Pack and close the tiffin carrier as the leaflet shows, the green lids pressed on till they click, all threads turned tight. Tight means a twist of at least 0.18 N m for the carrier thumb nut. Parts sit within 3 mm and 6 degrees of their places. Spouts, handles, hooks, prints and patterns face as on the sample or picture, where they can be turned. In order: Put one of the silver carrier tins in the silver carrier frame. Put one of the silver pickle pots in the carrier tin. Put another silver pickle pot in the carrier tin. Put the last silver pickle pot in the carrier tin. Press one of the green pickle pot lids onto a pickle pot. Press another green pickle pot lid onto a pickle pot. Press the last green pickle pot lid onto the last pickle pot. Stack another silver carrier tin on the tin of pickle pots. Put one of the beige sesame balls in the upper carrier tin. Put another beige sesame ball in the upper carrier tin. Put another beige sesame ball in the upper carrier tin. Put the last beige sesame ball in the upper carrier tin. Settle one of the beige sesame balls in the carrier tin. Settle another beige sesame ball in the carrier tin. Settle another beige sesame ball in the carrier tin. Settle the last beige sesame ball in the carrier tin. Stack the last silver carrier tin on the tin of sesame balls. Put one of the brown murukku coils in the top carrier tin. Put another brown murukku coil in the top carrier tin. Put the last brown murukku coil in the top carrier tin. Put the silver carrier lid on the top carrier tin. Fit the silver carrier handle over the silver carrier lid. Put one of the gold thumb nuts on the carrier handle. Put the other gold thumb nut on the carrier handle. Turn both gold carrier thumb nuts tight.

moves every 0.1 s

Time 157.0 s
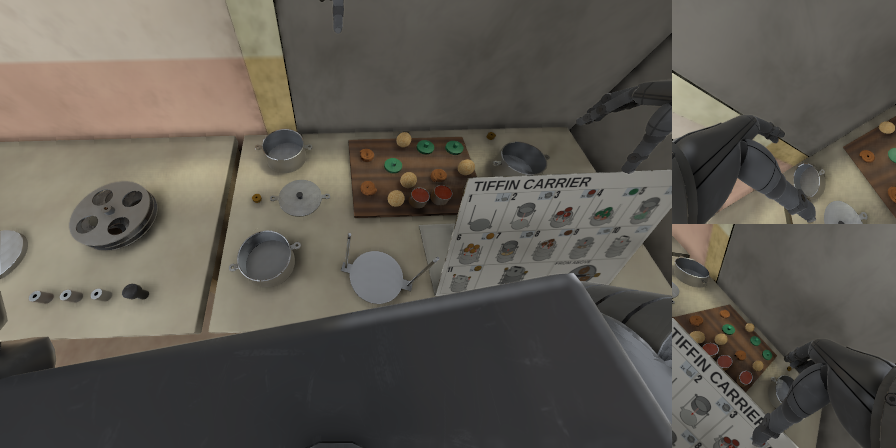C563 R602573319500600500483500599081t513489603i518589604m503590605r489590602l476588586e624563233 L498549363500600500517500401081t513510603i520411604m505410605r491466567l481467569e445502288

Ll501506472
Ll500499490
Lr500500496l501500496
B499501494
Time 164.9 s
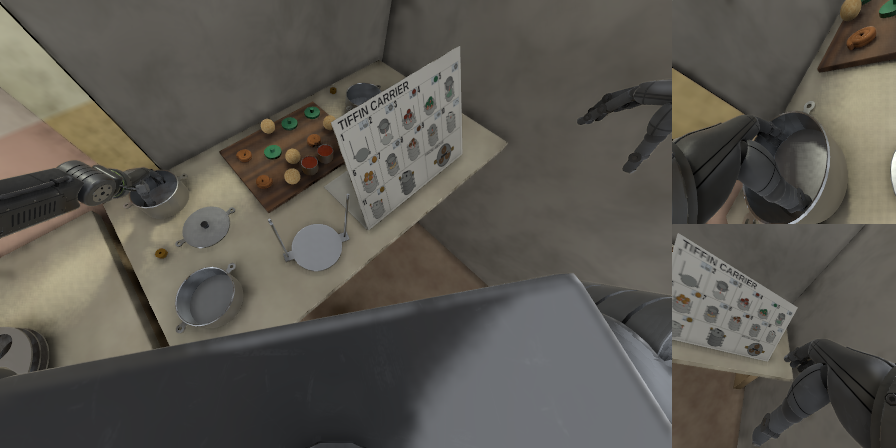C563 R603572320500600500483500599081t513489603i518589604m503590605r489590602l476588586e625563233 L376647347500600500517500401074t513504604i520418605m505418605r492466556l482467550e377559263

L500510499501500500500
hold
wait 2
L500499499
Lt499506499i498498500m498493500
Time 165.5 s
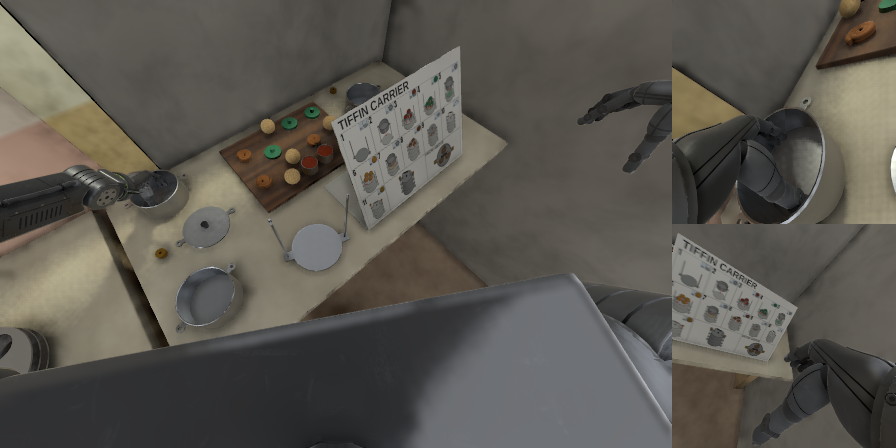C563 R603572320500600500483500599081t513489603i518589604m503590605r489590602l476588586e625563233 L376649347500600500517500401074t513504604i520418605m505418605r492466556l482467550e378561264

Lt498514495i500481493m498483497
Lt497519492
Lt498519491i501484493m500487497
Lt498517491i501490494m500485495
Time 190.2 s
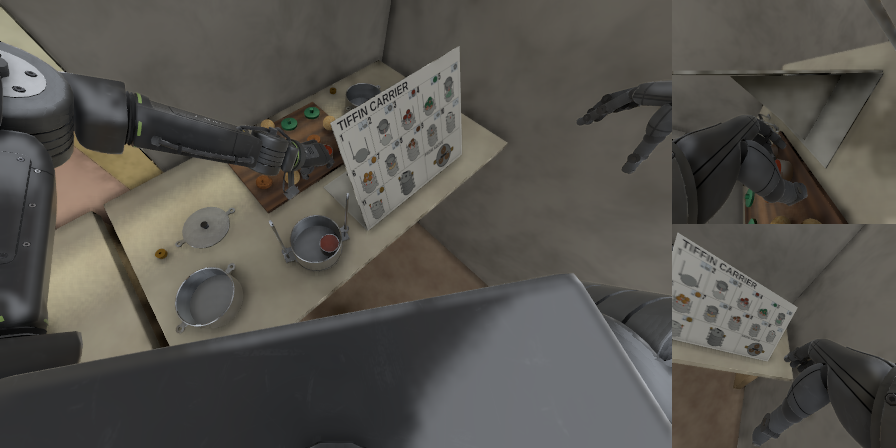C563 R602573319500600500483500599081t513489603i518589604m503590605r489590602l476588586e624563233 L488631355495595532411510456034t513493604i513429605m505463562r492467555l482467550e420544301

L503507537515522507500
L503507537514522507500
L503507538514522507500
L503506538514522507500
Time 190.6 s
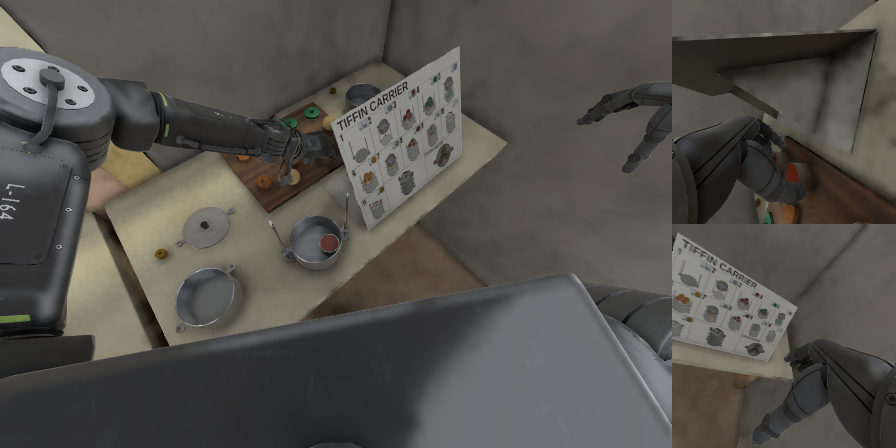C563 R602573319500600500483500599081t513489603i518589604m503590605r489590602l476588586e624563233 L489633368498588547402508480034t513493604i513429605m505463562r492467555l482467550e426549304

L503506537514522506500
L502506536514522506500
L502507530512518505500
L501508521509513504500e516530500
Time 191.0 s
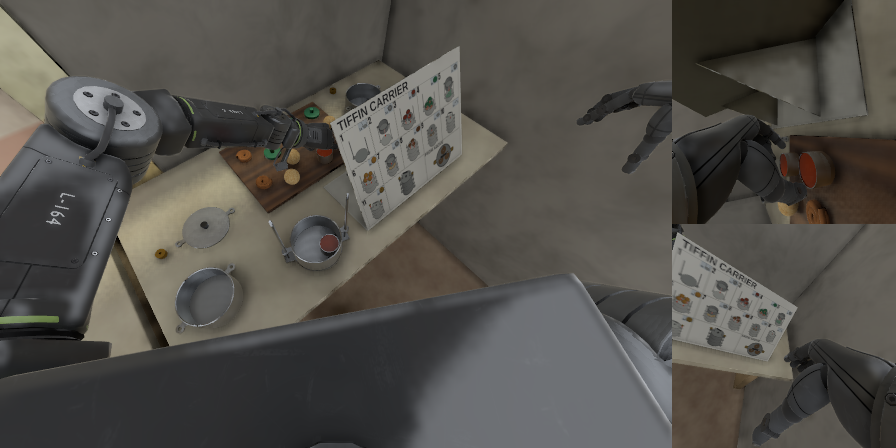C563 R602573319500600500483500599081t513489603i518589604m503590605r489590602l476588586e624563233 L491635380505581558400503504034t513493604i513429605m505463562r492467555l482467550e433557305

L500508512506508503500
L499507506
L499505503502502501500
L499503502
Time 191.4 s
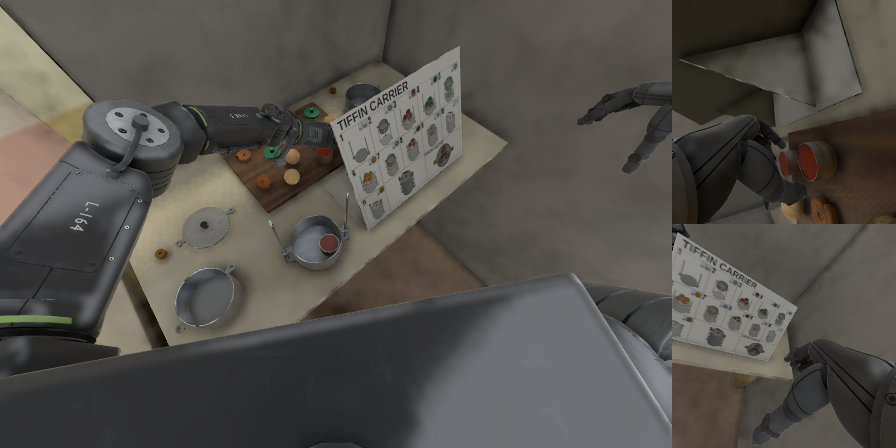C563 R602573319500600500483500599081t513489603i518589604m503590605r489590602l476588586e624563233 L491637383507578562401500511034t513493604i513429605m505463562r492467555l482467550e436563305

L500502500501501500500
L499501500
hold
hold
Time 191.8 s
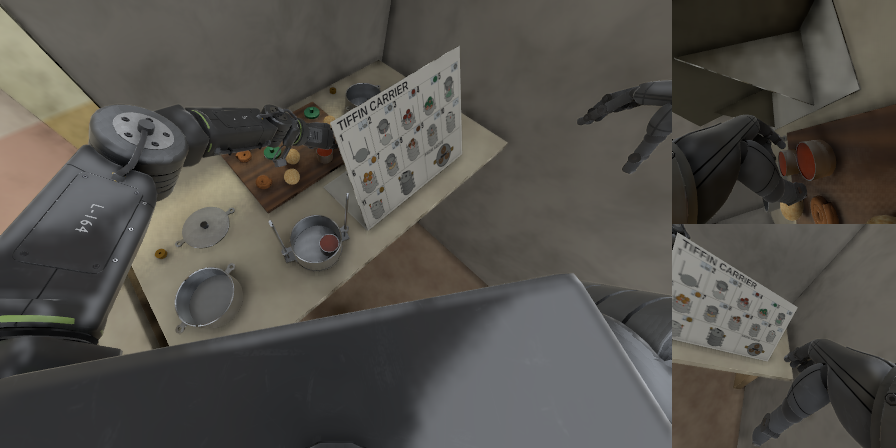C563 R602573319500600500483500599081t513489603i518589604m503590605r489590602l476588586e624563233 L491638384507578562401500512034t513493604i513429605m505463562r492467555l482467550e436564305

hold
L500507498t500503500i500497500
L500515498t500504500i500496500
L500521498
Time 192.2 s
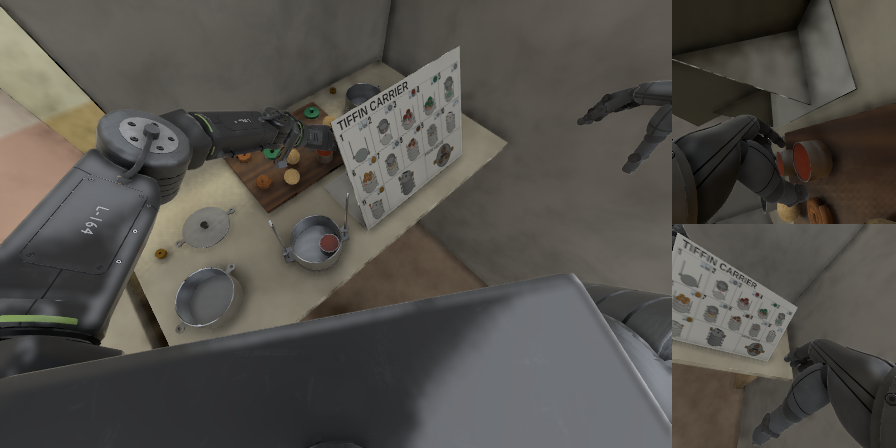C563 R602573319500600500483500599081t513489603i518589604m503590605r489590602l476588586e624563233 L491641384507578562401500512038t513495604i513426605m505463562r492467555l482467550e437566304

L500521498t500502500
L499515498
hold
hold
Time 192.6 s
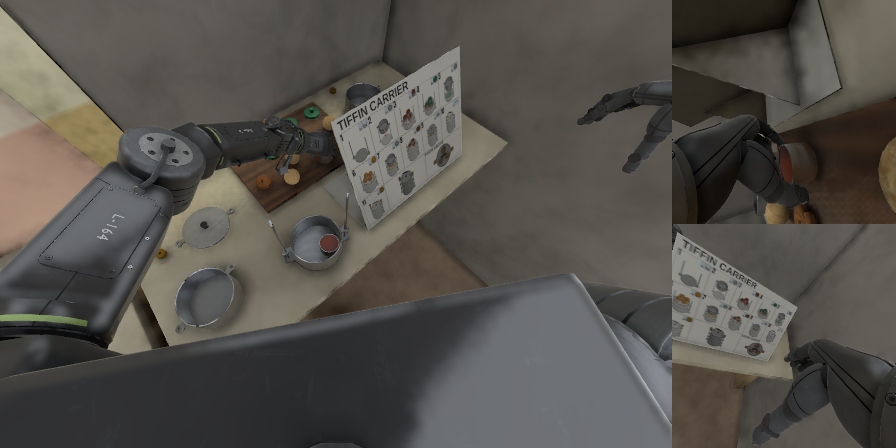C563 R602573319500600500483500599081t513489603i518589604m503590605r489590602l476588586e624563233 L491645383507578562401500512040t513497604i513425605m505463562r492467555l482467550e439571303

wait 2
Lt500497500i500502500
Lt500495500i500505500
Lt500495500
Lt500496500i500505500
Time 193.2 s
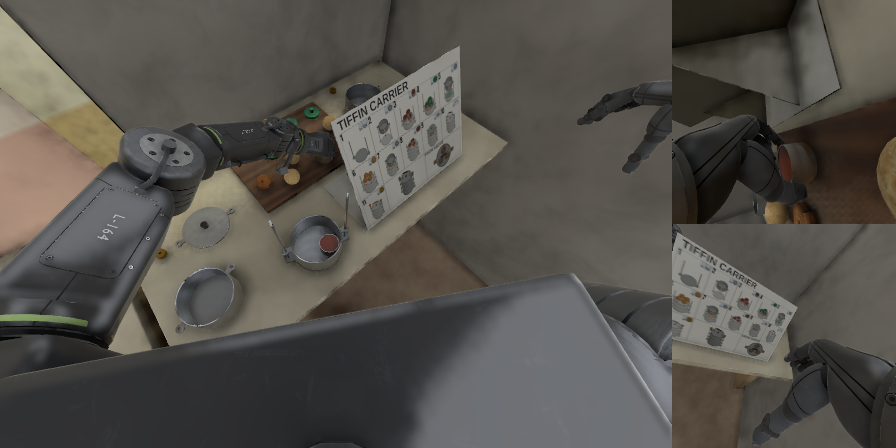C563 R602573319500600500483500599081t513489603i518589604m503590605r489590602l476588586e624563233 L491646383507578562401500512034t513493604i513430605m505463562r492467555l482467550e439571303

Lt500496500i500505500
Lt500496500i500505500
Lt500496500i500501500
Lt500497500i500503500
Lt500493499i500507499m500500498r500499498l500500498
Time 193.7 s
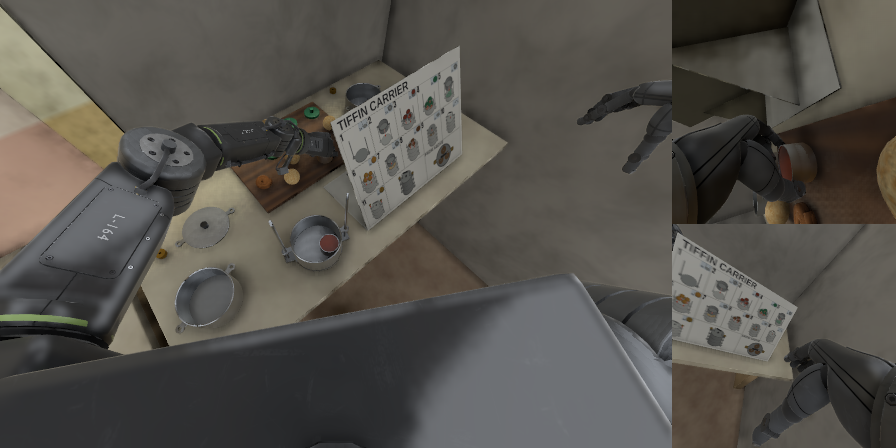C563 R602573319500600500483500599081t513489603i518589604m503590605r489590602l476588586e624563233 L491646383507578562401500512030t513490604i513432606m505463562r492467555l482467550e439571303

Li501508499m500500497r500500497
Lt501492499i501509499
L500499499m500500497r500500498l501500498
Lr500500498
Lm500500497r500500498l501500498
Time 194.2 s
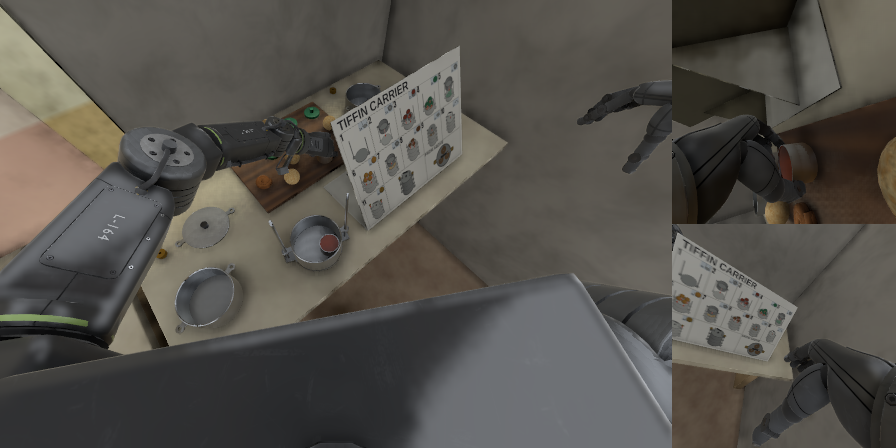C563 R602573319500600500483500599081t513489603i518589604m503590605r489590602l476588586e624563233 L491646384507578562401500512029t513490604i513433605m505463558r492467551l483467547e439571303

hold
Lt500492500m500500497r500499498l500500498
hold
L498498498
L495490497
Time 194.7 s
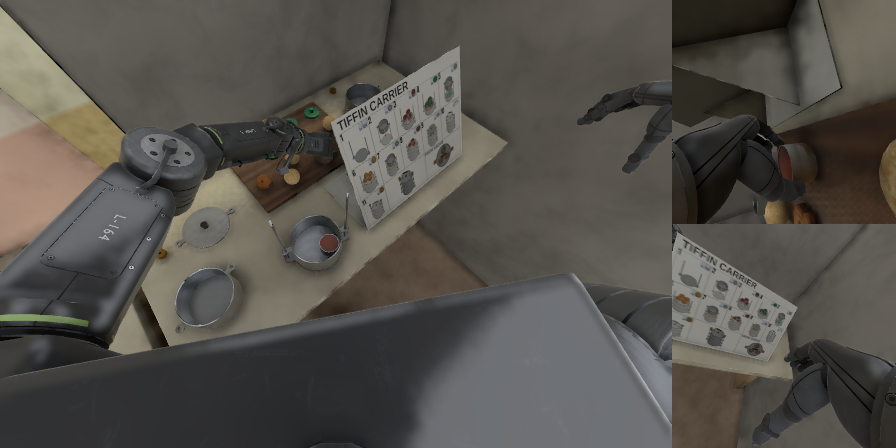C563 R602573319500600500483500599081t513489603i518589604m503590605r489590602l476588586e624563233 L491646384507578562401500512029t513490604i513433605m505463555r492466549l482467545e439571303

L489481494r499499499l500499499
L478470486501499500500
L467462477501498500500
L467455464500495500500
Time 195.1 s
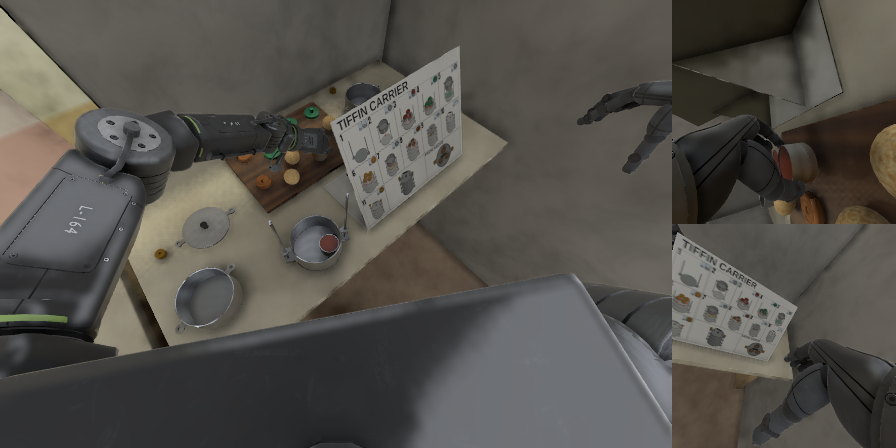C563 R602573319500600500483500599081t513489603i518589604m503590605r489590602l476588586e624563232 L486639381506577563401500511029t513490605i513433605m505463554r492465549l482466544e429563303

L474451454500491499500
L485449444499486499500
L494450439499483499500
L500450437499481500500e480435481
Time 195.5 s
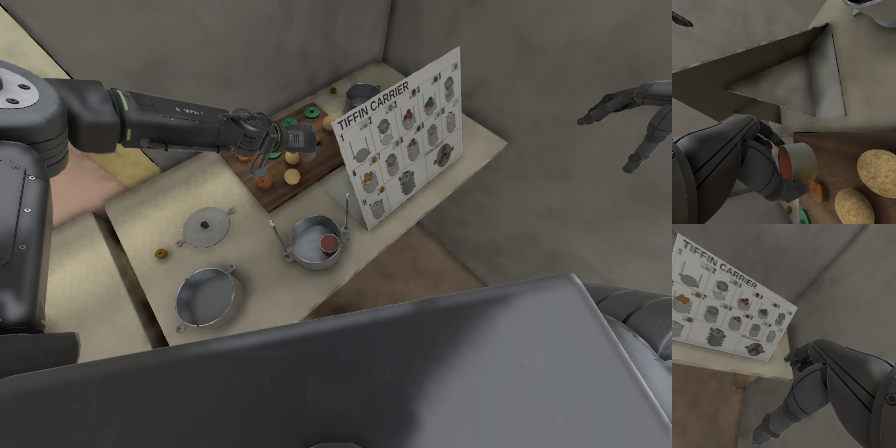C563 R602573319500600500483500599081t513489603i518589604m503590605r489590602l476588586e625563233 L480624367500577564400500499029t513490605i513433605m505463554r491465548l482466544e414544299

L502451436499481500500e489438481
L502451436499480500500e496441481
L501451435500480500500e496451480
L502453434499479500500e496456480
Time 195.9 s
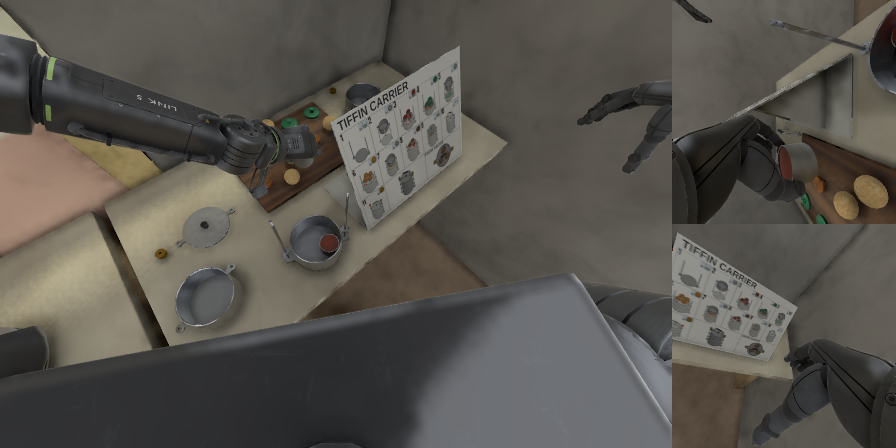C563 R602573319500600500483500599081t513489603i518589604m503590605r489590602l476588586e624563233 L480609348487577562402501479029t513490605i513433605m505463554r491465548l482466544e411527293

L502459434499480500500e502464484
L504482436499482501500e509483497
L505509441499485501500e517507512
L507538453500489501500e521534526
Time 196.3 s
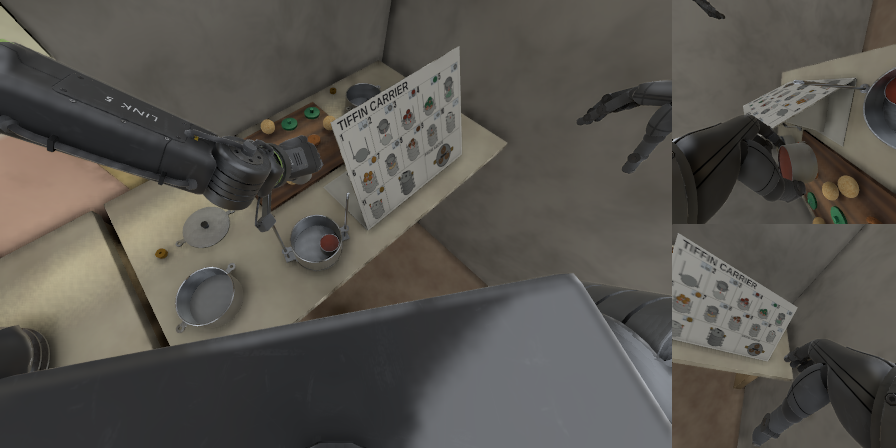C563 R602573320500600500483500599081t513489603i518589604m503590605r489590602l476588586e624563233 L481601329475578558408500460029t513490605i513433605m505463554r491465548l482466544e412520291

L507557466e522553531
L507566476500497500500e522564529
L507566482e513570522
L506554486e504564513
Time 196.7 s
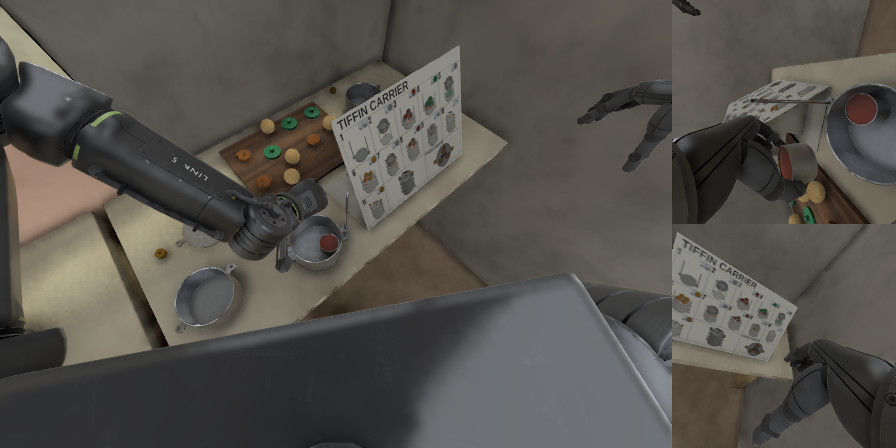C563 R602572320500600500483500599081t513489603i518589604m503590605r489590602l476588586e624563233 L483619320472578556411500455029t513490605i513433605m505463554r491465548l482466544e418537299

L504540489e496555505
L502525493e491541499
L500515495e492529497
hold
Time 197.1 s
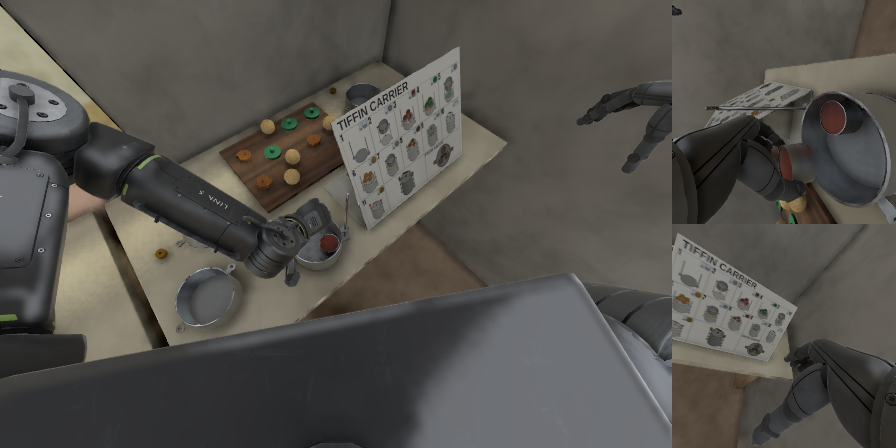C563 R602573320500600500483500599081t513489603i518589604m503590605r489590602l476588586e624563233 L485630318472578556411500455029t513490605i513433605m505463554r491465548l482466544e416552301

L499504498
hold
hold
hold
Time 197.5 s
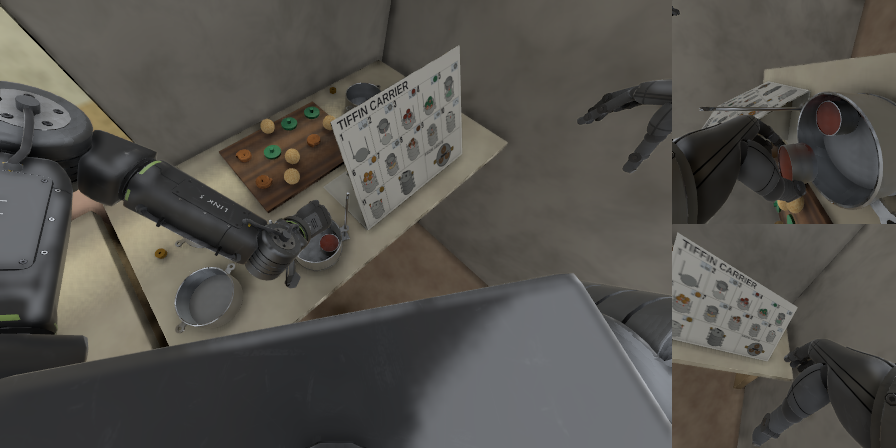C563 R602572320500600500483500599081t513489603i518589604m503590605r489590602l476588586e624563233 L484631318472578556411500455029t513490605i513433605m505463554r491465548l482466544e416554300

hold
L500507498e498513498
L500514498e495525495
L500524498e490536492
L499530498e491542489
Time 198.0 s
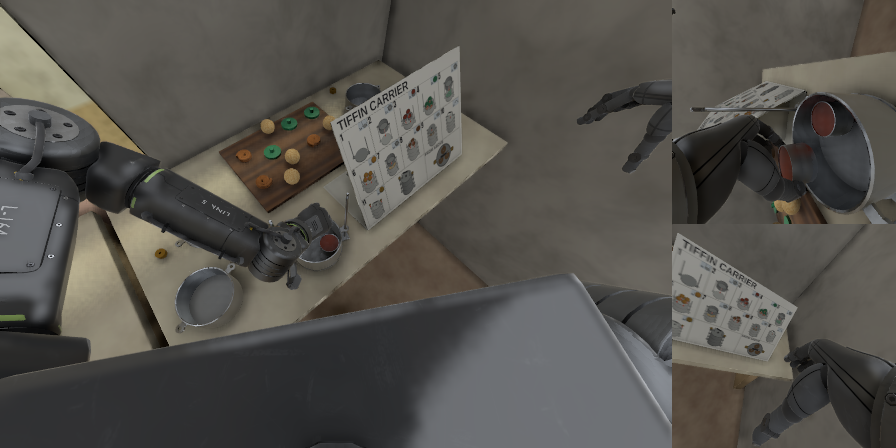C563 R602573320500600500483500599081t513489603i518589604m503590605r489590602l476588586e624563233 L485634318472578556411500455029t513490605i513433605m505463554r491465548l482466544e414559299

L499533499e491544487
L499531499e492541486
L499526499e493534487
L499518499e494525489
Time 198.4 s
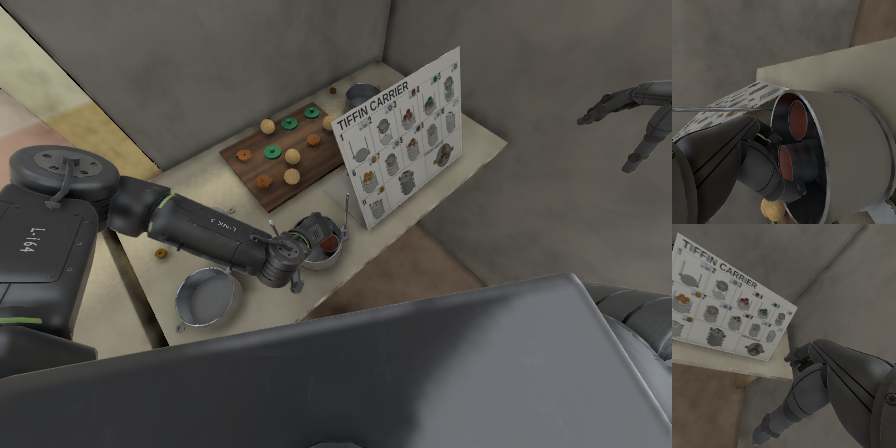C563 R602573320500600500483500599081t513489603i518589604m503590605r489590602l476588586e624563233 L485644318471578556411500455029t513490605i513433605m505463554r491465548l482466544e412572295

L499511498e496516492
Le498508496
hold
Lt502491499m500499500
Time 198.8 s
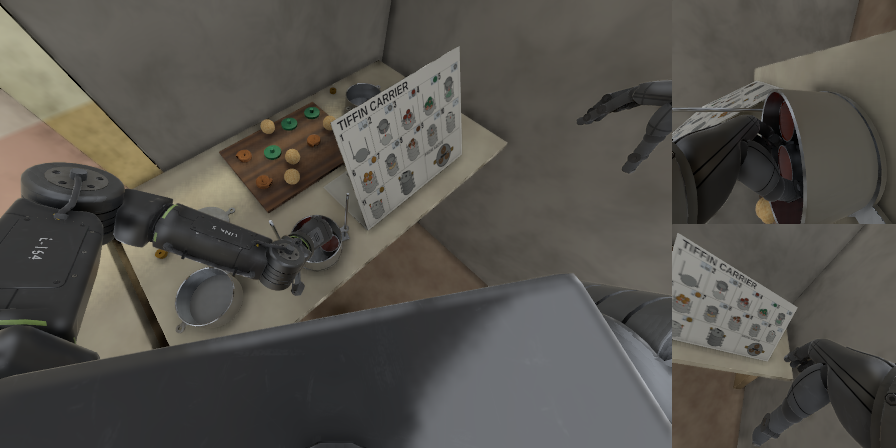C563 R602573320500600500483500599081t513489603i518589604m503590605r489590602l476588586e624563233 L485647318472578556411500455029t512490604i513433605m505463554r491465548l482466544e411576294

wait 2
Lt501496500i500504500
Lt499500500i500501500m500501500
Lt500501500i500499500
Lt500502500i500498500
Lt500502500i500498500
Lt500503500i500497500
Lt500502500m500500502r500500501l500500501
Lm500500504
L499494499m500500505r500502503l501502503
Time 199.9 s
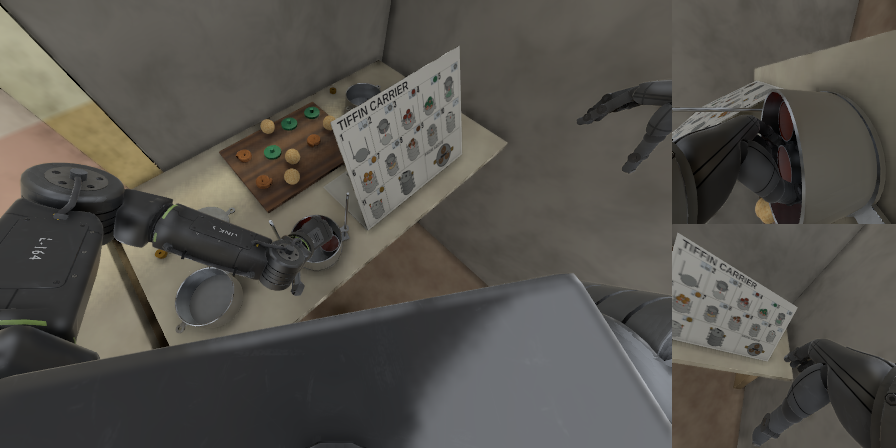C563 R602573320500600500483500599081t513489603i518589604m503590605r489590602l476588586e624563233 L485647318472578556411500455035t512494604i513429605m505463556r492465549l482466545e411576294

L499484499t501500500m500500505r500501505l501502503
L499468499m500500504
L499451499
L496437502499500500500r500500502l500500501e488456504
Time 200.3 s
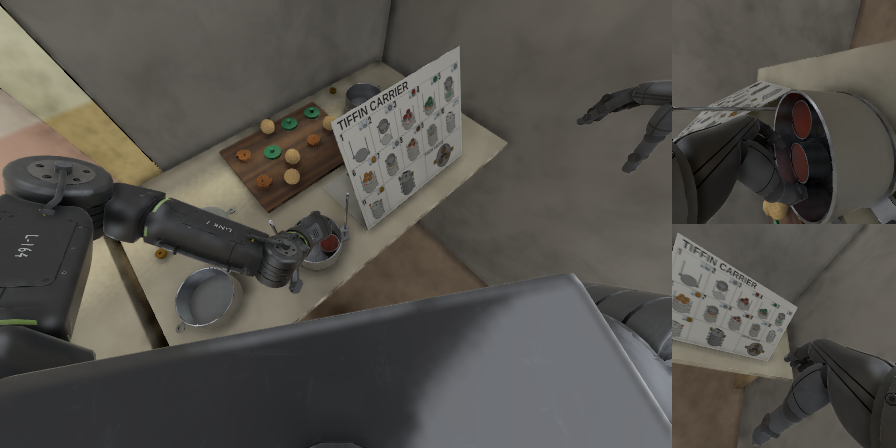C563 R602573320500600500483500599081t513489603i518589604m503590605r489590602l476588586e624563233 L485640318472578556411500455035t513494604i513429605m505464561r492466554l482468548e409571294

L489430506498498499500m500500501l500500501e481446500
L477433513496496497500l500500501e472442490
L462444522493494495500r500500501
L449457530490492494500l500499501
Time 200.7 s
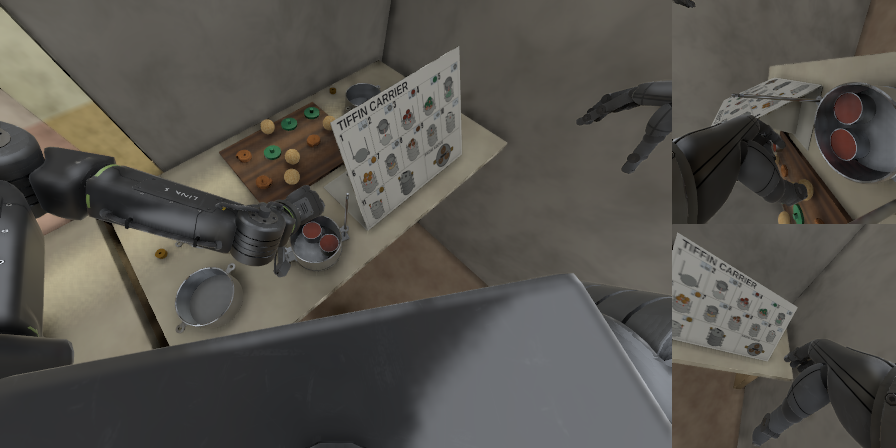C563 R602573320500600500483500599081t513489603i518589604m503590605r489590602l476588586e624563233 L479620321472580552412500452035t513494604i513429605m505464562r492466555l482468549e401555292

L439470536489490492500
L435479539488489491500
L432486541488488491500
L432493542488488490500
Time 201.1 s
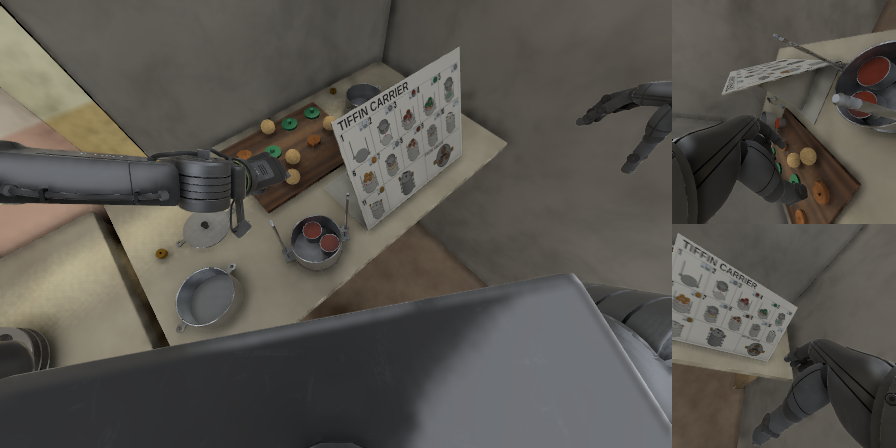C563 R602573320500600500483500599081t513489603i518589604m503590605r489590602l476588586e625563233 L461613332473588539418500443035t513494604i513429605m505464562r492466556l482467550e388545279

L432502542488487490500
L433511541488487489500
L434520540489487489500e493507491
L435527539489488488500e497516498
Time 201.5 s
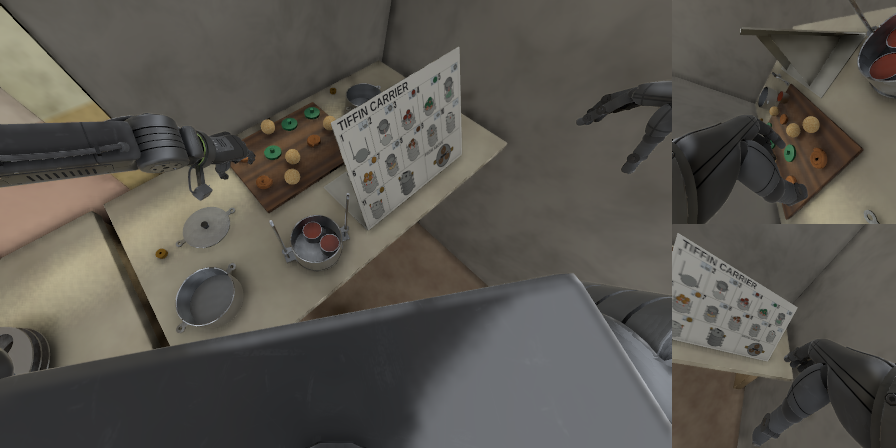C563 R603573320500600500483500599081t513489603i518589604m503590605r489590602l476588586e625563233 L441616345479595523426500433035t513494604i513429605m505464562r492466556l482467550e383542273

L436533537490488488500e500522503
L438535536490488488500e503528507
L440534535491488489500
L448531531492490491500
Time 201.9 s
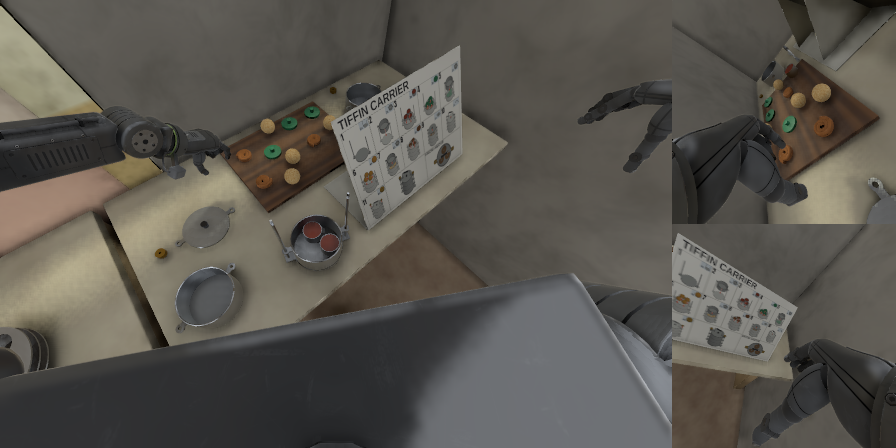C563 R603572320500600500483500599081t513489603i518589604m503590605r489590602l476588586e625563233 L423625356489599510435500424035t513494604i513429605m505464562r492466556l482467550e384550274

L458525524494492492500
L472518515496495494500
L484511508
hold
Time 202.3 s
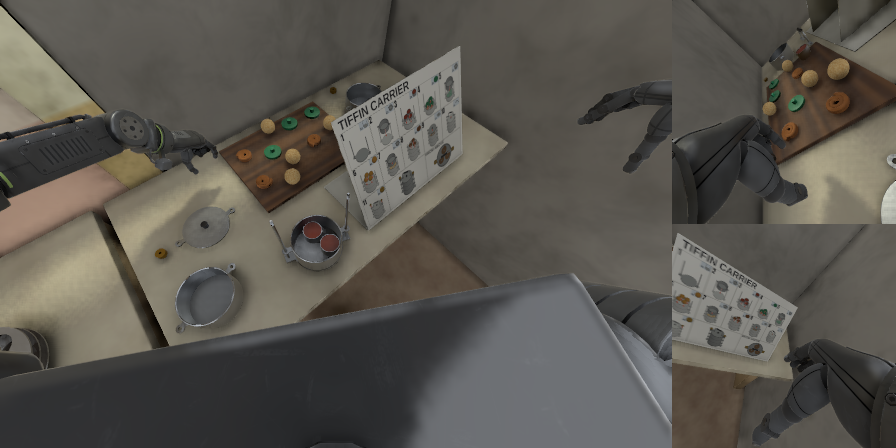C563 R603572319500600500483500599081t513489603i518589604m503590605r489590602l476588586e625563233 L412632362496600503440500420035t513494604i513429605m505464562r492466556l482467550e386559277

L498501500
L500500499
hold
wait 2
B500500499
